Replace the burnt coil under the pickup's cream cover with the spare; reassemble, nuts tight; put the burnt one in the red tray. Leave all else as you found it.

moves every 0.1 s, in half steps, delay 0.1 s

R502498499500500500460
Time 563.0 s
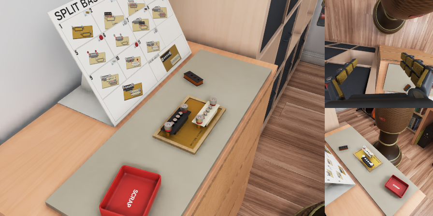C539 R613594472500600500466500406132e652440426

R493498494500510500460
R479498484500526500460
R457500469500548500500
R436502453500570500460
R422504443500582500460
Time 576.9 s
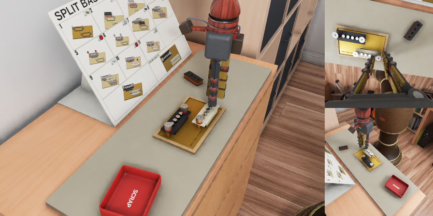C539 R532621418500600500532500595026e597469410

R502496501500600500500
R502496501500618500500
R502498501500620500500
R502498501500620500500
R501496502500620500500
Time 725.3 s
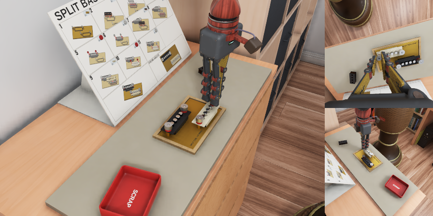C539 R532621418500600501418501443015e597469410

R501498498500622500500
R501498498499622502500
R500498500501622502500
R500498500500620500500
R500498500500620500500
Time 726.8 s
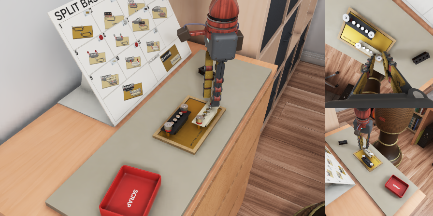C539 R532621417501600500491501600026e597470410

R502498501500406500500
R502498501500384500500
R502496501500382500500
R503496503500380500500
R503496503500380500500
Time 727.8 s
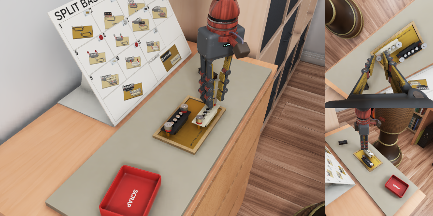C539 R532621417501600500415501448026e597470410

R502496501498380501500
R503496503498380499500
R501496502500380500500
R502496501500380500500
R502496501500380500500
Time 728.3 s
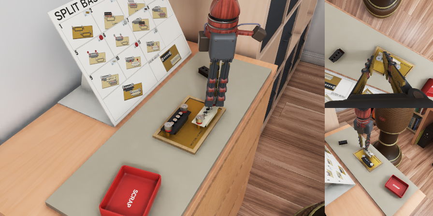C539 R532621417500600500521500402026e597469410

R502496501500380500500
R502498501499380502500
R504498501498380501500
R504496501500380500500
R501496502500380500500
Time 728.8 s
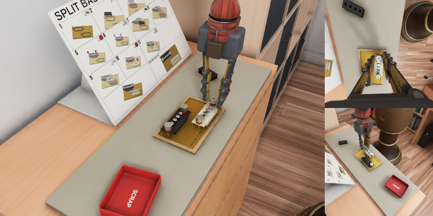C539 R532621417500600499594500466026e597469410

R502496501500380500483
R502496501500382500500
R502496501500390500500
R504498501498430499500
R504498501498482501500
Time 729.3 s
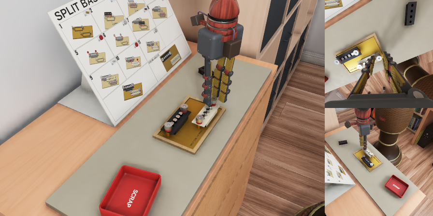C539 R531621417501600500577500564025e597470410

R502496501499546502500
R502496501502594501500
R502496501500616500500
R504496501500620500500
R504496501500620500500
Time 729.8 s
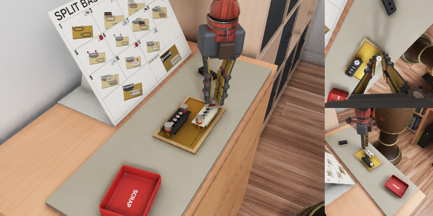C539 R531621417499600500600500494015e597470410

R504496501500620500500
R504496501500620500500
R504496501500620500500
R502496499500620500500
R502496499500620500500
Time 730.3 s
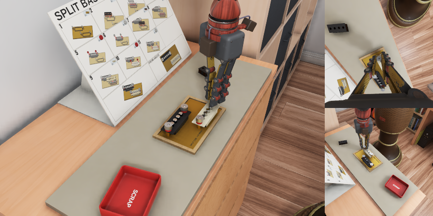C539 R532621418499600500538501408015e597469410

R502496499500620500500
R502496499500620500500
R502496499500620500500
R502496499500620500500
R502496499500620500500
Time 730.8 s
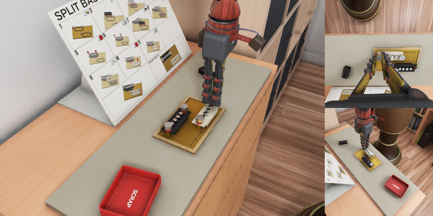C539 R532621418500600501442500419015e597470410

R501496498500620500500
R501496498500620500500
R500496500500620500500
R500496500500620500500
R500496500502620501500
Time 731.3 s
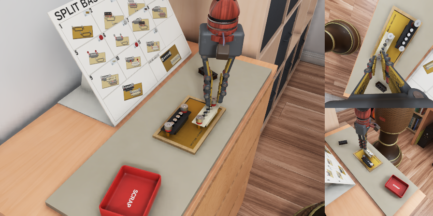C539 R532621418501600500401501517015e597470410

R500496500502620501500
R500496500499620502500
R500496500499620502500
R500496500502612501511
R500494500502570501500
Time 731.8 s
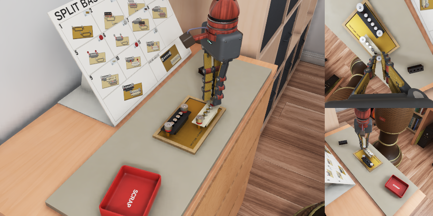C539 R532621417501600500481500598015e597470410

hold
R501494502499504502500
hold
hold
R502498501
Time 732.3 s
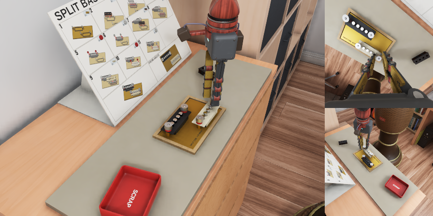C539 R532621417500600500492500600026e597470410

R502498501
hold
hold
R504496501500450500500
R504496501500400500500
R502496501500382500500
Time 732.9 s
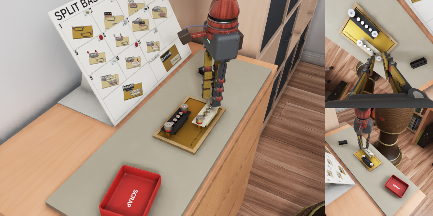C539 R532621417500600500457500590026e597470410

R502498501498382499500
R502498501498380499500
R502496501500380500500
R502496501499380502500
R504496501498380499500
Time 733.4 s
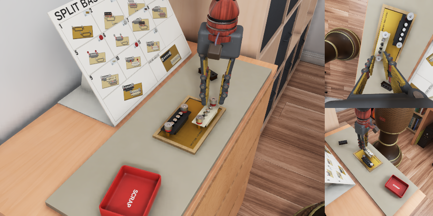C539 R531621417500600501401500513026e597470409

R503496503498380499500
R501496502500380500500
R502498501500380500500
R502498501500380500500
R504496501498380499500
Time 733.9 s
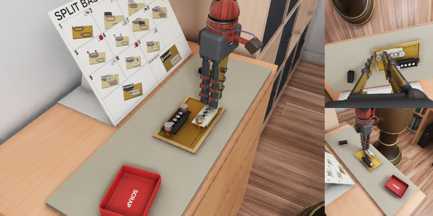C539 R531621417500600501446501416026e597470409

R504496501498380499500
R502496501499380502500
R502496501499380502500
R502496501500380500500
R501496502500380500500
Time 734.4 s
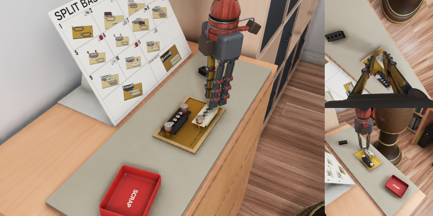C539 R532621417499600500552500415026e597470410

R502498501500380500500
R504498501498380499500
R504496501498380499500
R501496502499380502483
R502496501499380502500
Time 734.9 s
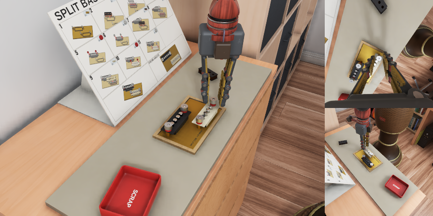C539 R532621417500600499600500510026e597470410

R504496501500390500500
R502496501500432500500
R502498501500482500500
R502498501500544500500
R502498501500594500500
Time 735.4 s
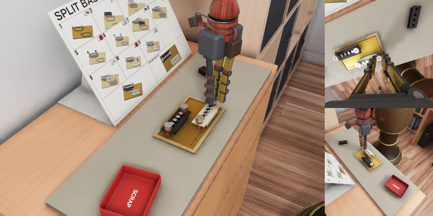C539 R532621417500600500578500563016e597470410

R502498501500616500500
R502498501500620500500
R502498501502620501500
R502498501502620501500
R502496501500620500500
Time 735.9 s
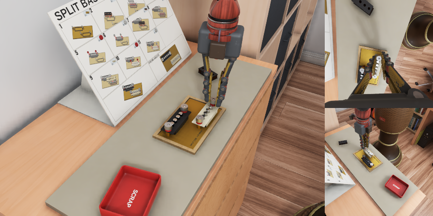C539 R532621418500600500592500462015e597470410

R502496501499622502500
R502496501499622502500
R502498501500620500500
R502498501500620500500
R502498499500620500500
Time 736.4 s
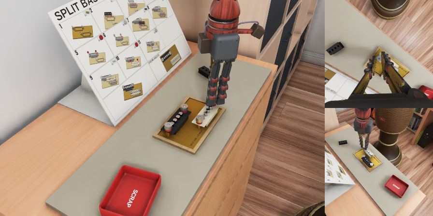C539 R532621418500600500505500400015e597470410

R502498501500620500500
R502496501502620501500
R500498500502620501500
R500498500502620501500
R500496500500620500500
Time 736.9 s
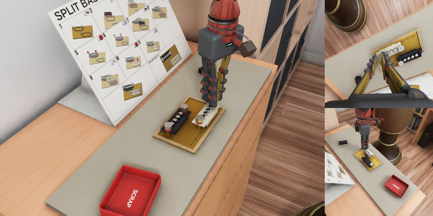C539 R532621418501600501412501452015e597470409

R500496500499620502500
R500496500501620502500
R500496500502620501500
R500496500502620501500
R502496501499620502500
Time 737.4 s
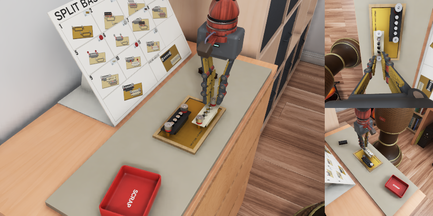C539 R532621417501600500418501558015e597470409

R502496501499620502500
R502496501502612501511
R502496501502570501500
hold
R502496501500504500500
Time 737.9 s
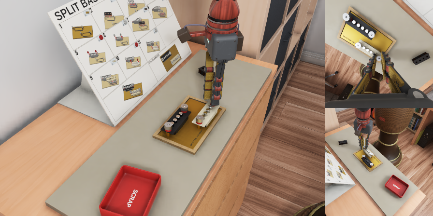C539 R532621417501600500492500600015e597470410

hold
hold
hold
hold
R501498502499492502500
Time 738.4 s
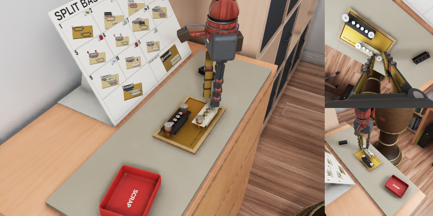C539 R532621417501600500492500600026e597470410

R501498502499450502500
R504496501500406500500
R504496501500384500500
R502496501498380499500
R502496501498380499500
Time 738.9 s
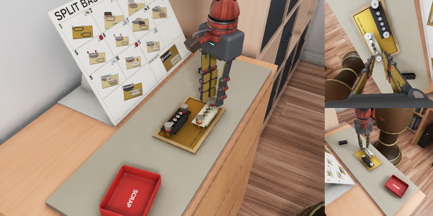C539 R532621417500600500430500571026e597470410

R502496501500380500500
R504498501500380500500
R504498501500380500500
R501496502498380499500
R501496502498380499500
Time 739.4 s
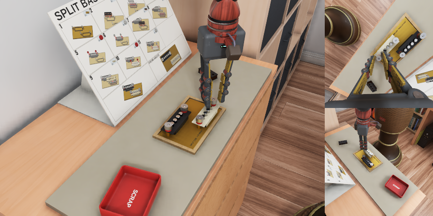C539 R532621417500600501409501458026e597470409

R502496501500380500500
R504498501499380502500
R502496501498380501500
R504496501498380499500
R502496501500380500500
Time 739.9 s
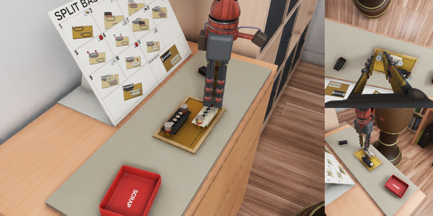C539 R532621417500600500488500401026e597470410

R502498501500380500500
R502496501500380500500
R502496501500380500500
R504496501499380502500
R504496501498380501500
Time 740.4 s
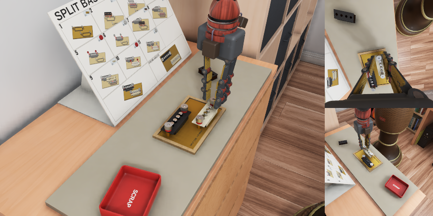C539 R531621417500600500584500446026e597470410

R503496503500380500500
R501496502500380500483
R502498501500382500500
R502498501500390500500
R502496501500430500500
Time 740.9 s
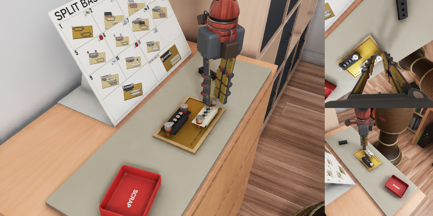C539 R532621417500600500581500559024e597470410

R502496501
R502496501498496501500
hold
hold
hold
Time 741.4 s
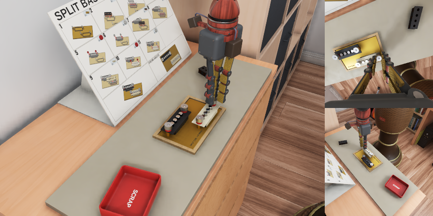C539 R532621417500600499573501568015e597470410

R502496501502550501500
R502496501502600501500
R502496501500618500500
R502496501500620500500
R502496501500620500500
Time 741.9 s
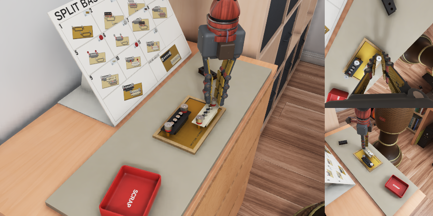C539 R532621417500600500600500505015e597470410

R502496501500620500500
R502496501500620500500
R502496501500620500500
R502496501500620500500
R502496501500620500500
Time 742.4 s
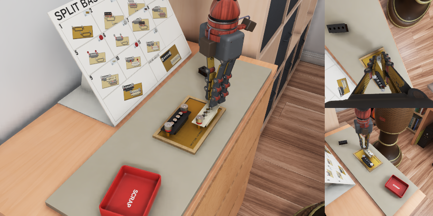C539 R532621418500600500548500412015e597470410

R502496501500620500500
R502496499500620500500
R502496499502620501500
R502496501502620501500
R502496501500620500500
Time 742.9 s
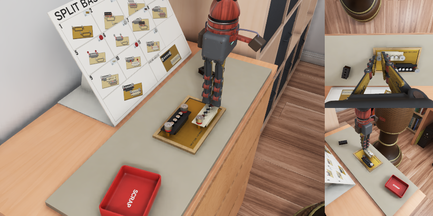C539 R532621418500600501433501425015e597470409

R502496501500620500500
R502496501500620500500
R502496501502620501500
R500496500502620501500
R500496500502620501500
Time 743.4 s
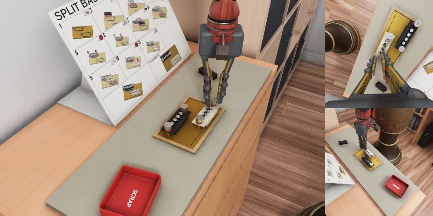C539 R532621417501600500401501517015e597470410

R502496501499620502500
R502496501501620502500
R502496501502620501500
R502496501500612500511
R502496501500570500500
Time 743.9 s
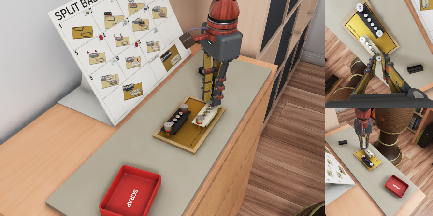C539 R532621417501600500471500596015e597470410

R502496501500526500500
hold
hold
hold
R501498502500490500500
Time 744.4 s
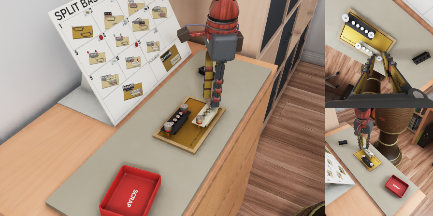C539 R532621417501600500492501600026e597470410

R501498502500450500500
R504496501500406500500
R504496501499384502500
R502496501499380502500
R502496501500380500500
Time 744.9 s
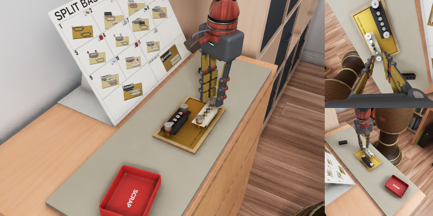C539 R532621417500600500430500571026e597470410

R502496501500380500500
R504498501498380499500
R504496501498380499500
R501496502500380500500
R501496502500380500500
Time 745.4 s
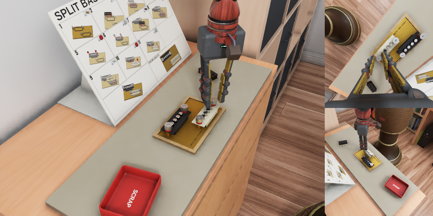C539 R532621417500600500405500468026e597470410

R504498501500380500500
R502496501500380500500
R502496501498380499500
R502496501498380499500
R504498501500380500500
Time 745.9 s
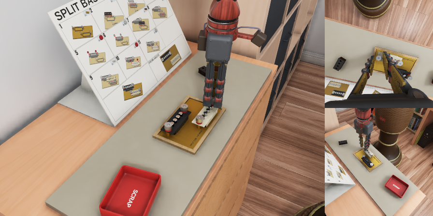C539 R531621417500600500488500401026e597470410

R504496501499380502500
R502496501500380500500
R502496501500380500500
R502498501498380499500
R504498501498380499500
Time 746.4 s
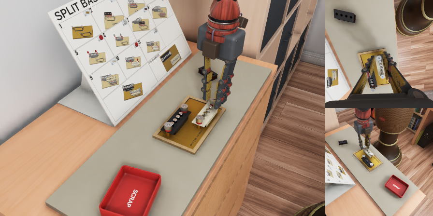C539 R532621417500600500584500446026e597470410

R501496502499380502500
R502496501499380502500
R504496501500380500500
R504496501500380500481
R502496501500382500500
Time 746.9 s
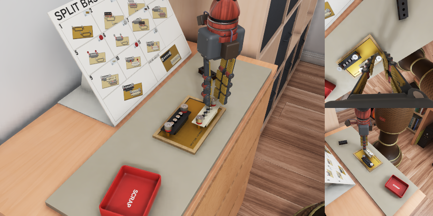C539 R532621417500600500579500562026e597470410

R502496501498390499500
R502496501498430499500
R501496502499482502500
R501498502499538502500
R502498501500582500500
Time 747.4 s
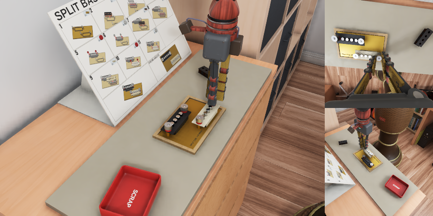C539 R532621417500600500542500591016e597470410

R502498501500606500500
R502498501502616501500
R504498501502620501500
R504498501500620500500
R504498501498620499500
